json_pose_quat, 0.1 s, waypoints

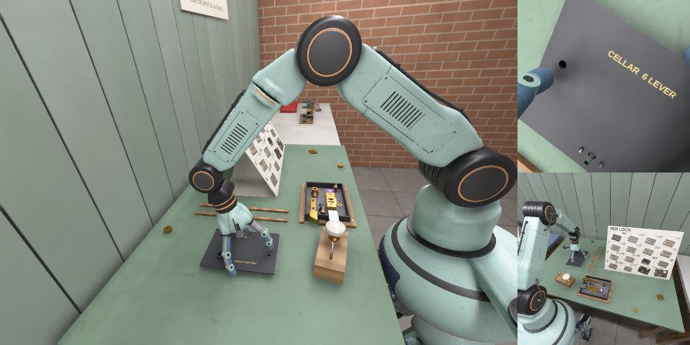R 433 53 23, -34 0 -94, 94 2 -34, 131, tips 0 -56 151, 75 32 145, -76 32 145. Base. Camera 290 495 524, 20 -85 -49, -98 -20 -6
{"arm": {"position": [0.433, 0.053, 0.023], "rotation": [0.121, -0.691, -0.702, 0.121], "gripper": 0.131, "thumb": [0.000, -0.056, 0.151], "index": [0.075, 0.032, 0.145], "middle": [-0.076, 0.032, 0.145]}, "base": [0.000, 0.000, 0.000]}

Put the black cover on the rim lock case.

{"arm": {"position": [0.433, 0.053, 0.021], "rotation": [0.123, -0.691, -0.702, 0.122], "gripper": 0.116, "thumb": [0.000, -0.054, 0.151], "index": [0.040, 0.024, 0.151], "middle": [-0.039, 0.022, 0.151]}, "base": [0.000, 0.001, 0.000]}
